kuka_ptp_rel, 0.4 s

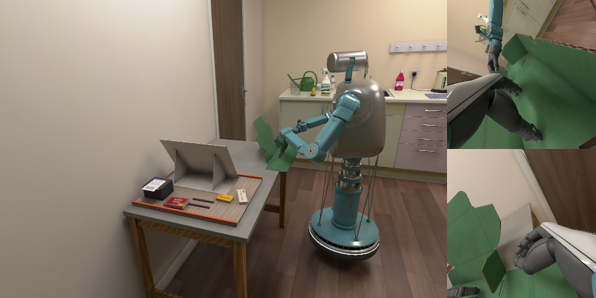R joints 13 47 -32 94 121 -14 4, 497 -194 54, 19 94 -29, 96 -24 -14, 5, tips 16 38 122, 21 55 123, 4 61 124. L joints 33 20 -46 100 47 -63 -51, 456 21 17, 32 -2 -95, 0 100 -2, 90, tips 15 5 124, 21 -99 125, 4 -99 125. Torso joints 283. Base. Camera 131 1803 771, 37 -85 -37, -93 -37 -6

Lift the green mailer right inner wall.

R: PTP_REL {A1 -0.19, A2 0.06, A3 0.48, A4 -0.13, A5 0.30, A6 -0.43, A7 -0.30}
R: GRIP(17.4)
R: SET_thumb({thumb_x 0.1, thumb_y 1.1, thumb_z 0.4})
R: SET_middle({middle_x 0.0, middle_y -1.8, middle_z 0.0})
L: PTP_REL {A1 0.30, A2 0.05, A3 0.16, A4 1.02, A5 -0.09, A6 -0.55, A7 0.60}
L: GRIP(73.9)
